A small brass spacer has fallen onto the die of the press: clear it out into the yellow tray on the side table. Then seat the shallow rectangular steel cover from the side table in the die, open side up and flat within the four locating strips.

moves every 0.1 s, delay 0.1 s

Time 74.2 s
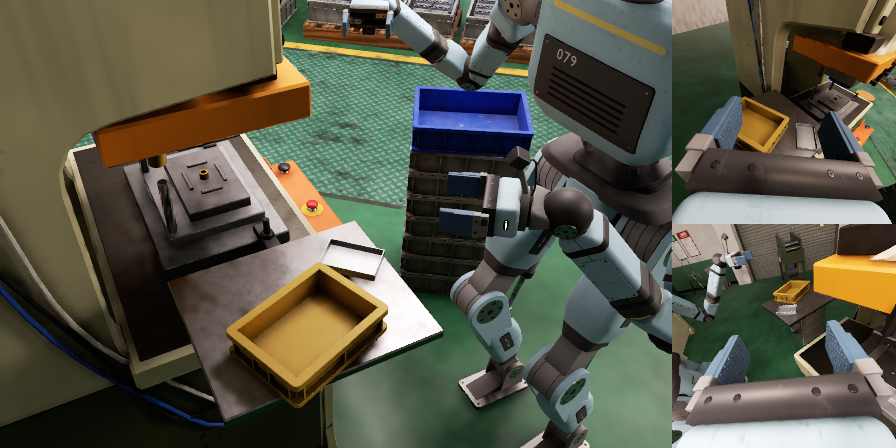C540 R517662622488507401401501513094e599722684 L542658450404507525526506596094e656727444

hold
R500503500 L500503500
R500510500e500509500 L500509500e500509500
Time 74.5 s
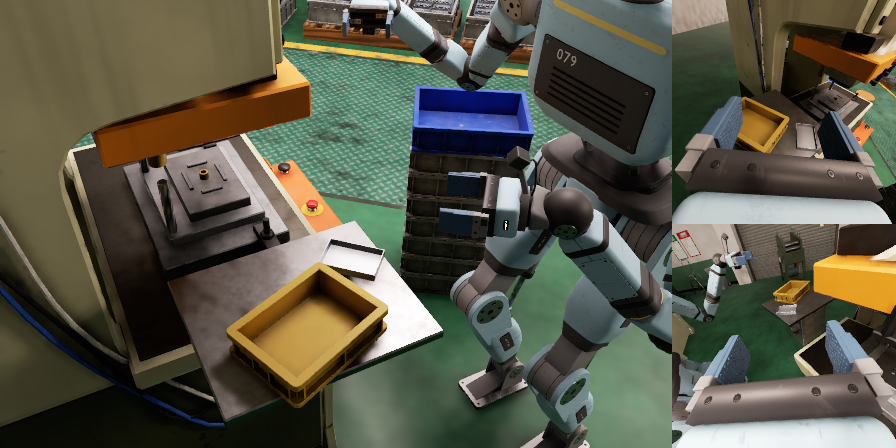C540 R517662622488507401401501513094e599722684 L542658450404507525526506596094e656727445

R500518500e500518500 L500517500e500518500
R499523500e501522499 L500523500e501522501
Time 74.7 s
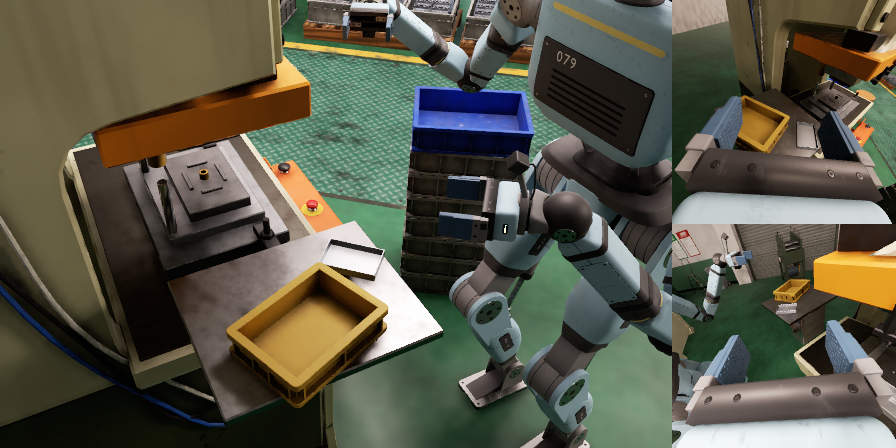C540 R517666622488507401401501513094e600726684 L542662450404507525526506596094e656731445

R499524500e502521499 L500524500e502521501
R500522500e501521500 L500522500e501521500
